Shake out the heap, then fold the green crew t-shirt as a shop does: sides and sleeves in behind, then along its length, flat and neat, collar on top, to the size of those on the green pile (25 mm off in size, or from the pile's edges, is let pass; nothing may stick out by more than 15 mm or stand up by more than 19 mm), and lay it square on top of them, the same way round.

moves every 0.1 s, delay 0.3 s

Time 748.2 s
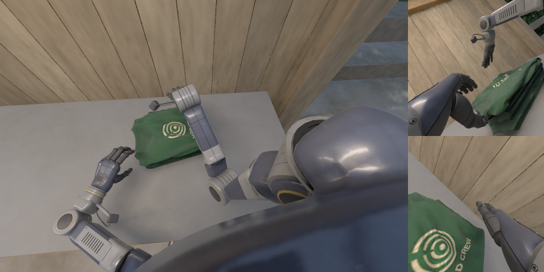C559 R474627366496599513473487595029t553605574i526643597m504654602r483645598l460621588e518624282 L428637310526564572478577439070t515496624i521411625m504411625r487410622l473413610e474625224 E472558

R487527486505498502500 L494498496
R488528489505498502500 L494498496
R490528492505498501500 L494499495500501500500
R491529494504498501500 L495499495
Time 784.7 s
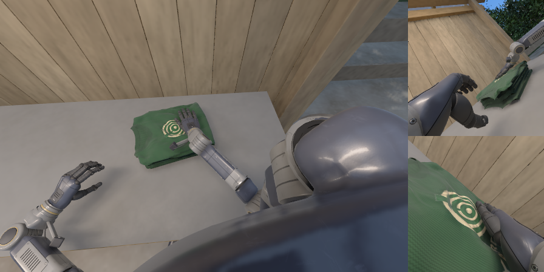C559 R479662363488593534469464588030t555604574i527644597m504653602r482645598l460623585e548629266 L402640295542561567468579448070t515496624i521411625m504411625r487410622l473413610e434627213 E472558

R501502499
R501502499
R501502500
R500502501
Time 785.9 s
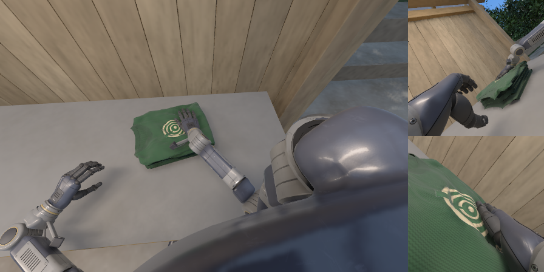C559 R478665365488593535469463588030t555604574i527644596m504654601r482645597l460623585e546629266 L402640296542561567468579448070t515496624i521411625m504411625r487410622l473413610e434627213 E472558

Ri499499501
hold
Rr500499502
hold
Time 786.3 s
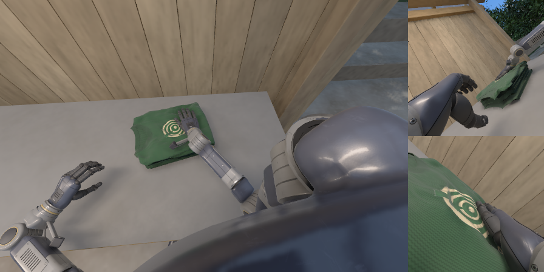C559 R478665366488593535469463587030t555604574i527644596m504654601r482645596l460623585e545629266 L402640296542561567468579448070t515496624i521411625m504411625r487410622l473413610e434627213 E472558

Rm500498502
R501498499r499499502
R501491499i500499501
R502482499497500499500r499498502
R503473498496500499500m500500501r500499501
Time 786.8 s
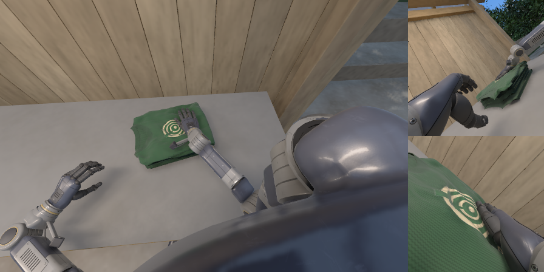C559 R478665366488593535469463587030t555604574i527644597m505654601r483645597l460623585e545629266 L402640296542561567468579448070t515496624i521411625m504411625r487410622l473413610e434627213 E472558

R508467497495500499500m500501499r501500499
R518463495493500498500i500501499
R527463493491500497500r500501499
R534466491491500496500r500501499
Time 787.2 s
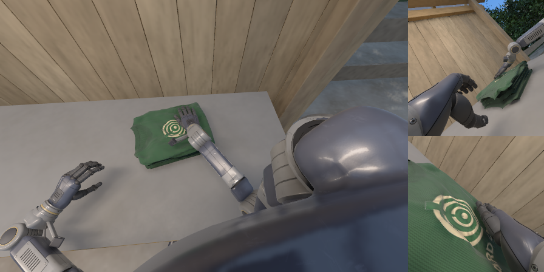C559 R479658365489594532468466589029t555604574i527643598m504652603r482644599l460623585e543629266 L402640295542561567468579448070t515496624i521411625m504411625r487410622l473413610e434627213 E472558

R537470491492500497500
R537473490493500497500
R536475489494500498500
R537477488495500498500
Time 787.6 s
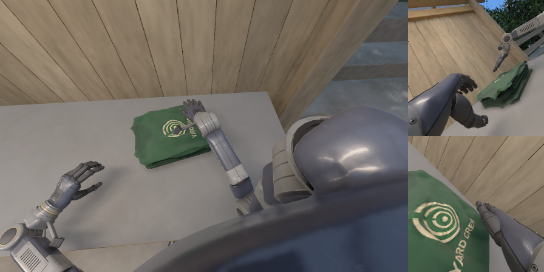C559 R489643362493598520467478592029t555604574i527644597m504653602r482645597l460623585e539629267 L402640295542561567468579448070t515496624i521411625m504411625r487410622l473413610e434627213 E472558

R537480488496500498500
R535483488497500499500
R529488490497500499500
R521492492
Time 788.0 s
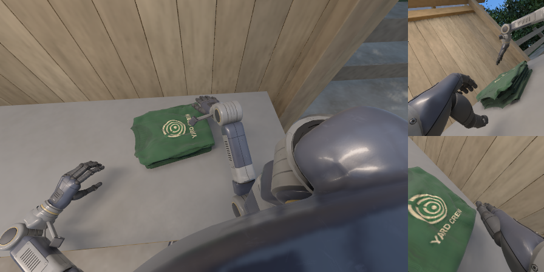C559 R505632357496599512466488593030t555604574i527644597m504653602r482645597l460623585e536629268 L402640295542561567468579448070t515496624i521411625m504411625r487410622l473413610e434627213 E472558

R513495495
R506498497499500499500
hold
hold
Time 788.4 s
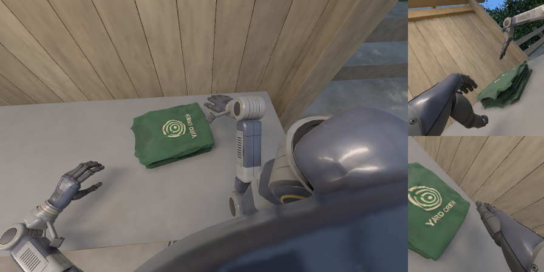C559 R517626353497600508466491594030t555604574i527644597m504653602r482645597l460623585e534629269 L402640295542561567468579448070t515496624i521411625m504411625r487410622l473413610e434627213 E472558

hold
hold
hold
hold
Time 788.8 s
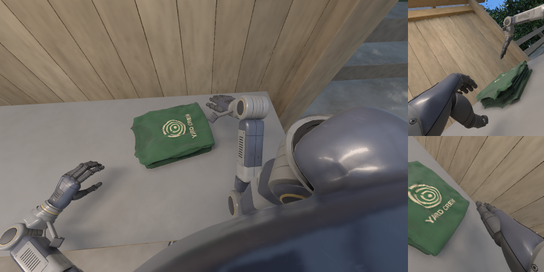C559 R519625353498600507466493594030t555604574i527644597m504653602r482645597l460623585e533629270 L402640295542561567468579448070t515496624i521411625m504411625r487410622l473413610e434627213 E472558

hold
R493505506502500501500
R484510514504500502500
R476518521506500502500
R471525526508501503500
R470530527510500504500
R472534525511500504500
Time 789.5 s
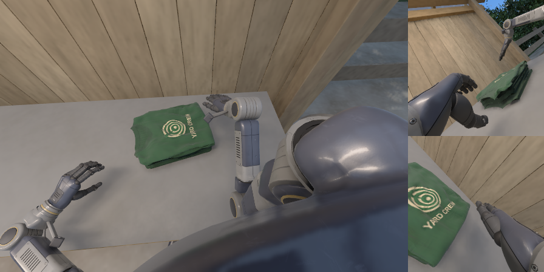C559 R514629357496599511466488593030t555604574i527644597m504653602r482645597l460623585e534629269 L402640295542561567468579448070t515496624i521411625m504411625r487410622l473413610e434627213 E472558

R476538521511500504500
R479540517511500504500
R485541514511501504500
R489541510511500504500
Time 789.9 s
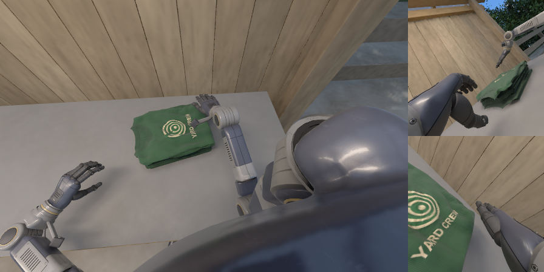C559 R501643369491597524467474591030t555604574i527644597m504653602r482645597l460623585e540629266 L402640295542561567468579448070t515496624i521411625m504411625r487410622l473413610e434627213 E472558

R493535505509500504500
R496526502507500503500
R498513500
hold
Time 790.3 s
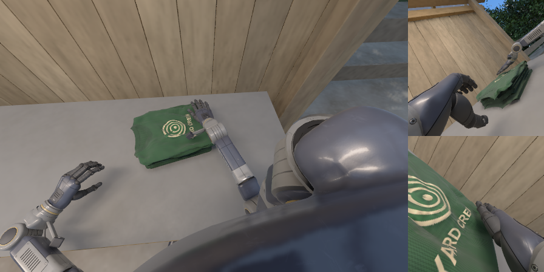C559 R494661375487591539469459586030t555604574i527644597m504653602r482645597l460623585e546629265 L402640295542561567468579448070t515496624i521411625m504411625r487410622l473413610e434627213 E472558

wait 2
R501500500i500499501
R501501500
R501503499
R501504499
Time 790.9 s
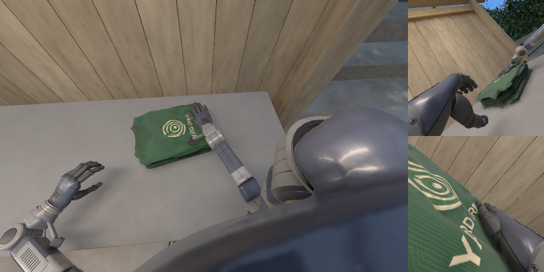C559 R493666376485589543470454584030t555604574i527644596m504653602r482645597l460623585e548629264 L402640295542561567468579448070t515496624i521411625m504411625r487410622l473413610e434627213 E472558

R501505500
R501504500
R501504499i501499501
R501504499t500500501
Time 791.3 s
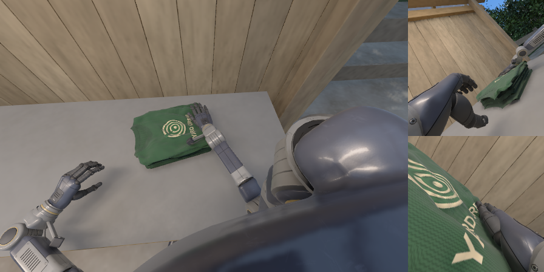C559 R493666376485589543470454584030t555604574i527644597m504653602r482645597l460623585e548629264 L402640295542561567468579448070t515496624i521411625m504411625r487410622l473413610e434627213 E472558

R501505499t501499501
Rm500499502
R501505499
R501506499
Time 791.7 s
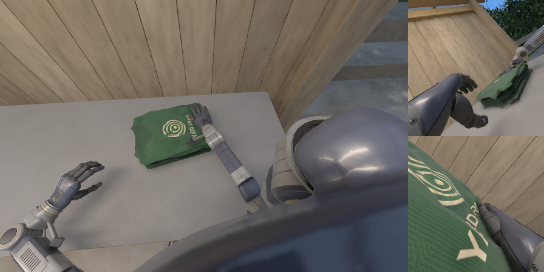C559 R493667376484589543471454584030t555604574i527644596m505654601r482645597l460623585e548629264 L402640296542561567468579448070t515496624i521411625m504411625r487410622l473413610e434627213 E472558

Ri500498502r500499501
R501506500i500498503m499498503
Rt501499501m499497503
R501507499
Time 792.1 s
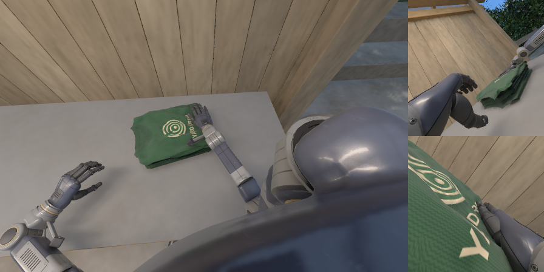C559 R493668376484589543471454584031t555604574i527644596m505655601r482645597l460623585e548629265 L402640296542561567468579448070t515496624i521411625m504411625r487410622l473413610e434627213 E472558

Ri500497503r501500501
Rm500498502
Rt501499501m500498501r501499501
Rm500498501r501500499
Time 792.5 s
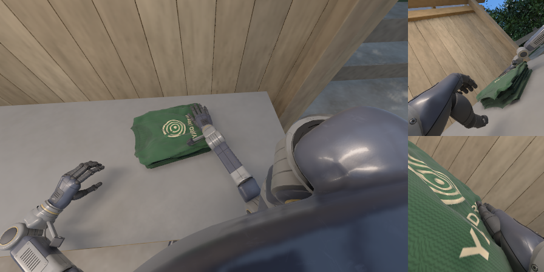C558 R493668376484589544471454584030t555604574i527644596m504654602r482645597l460623585e548629265 L401640296542561567468579448070t515496624i521411625m504411625r487410622l473413610e434627213 E472558

Rm500498500r501500499
Ri501497503r500499500
Rm500498499r500499501
hold
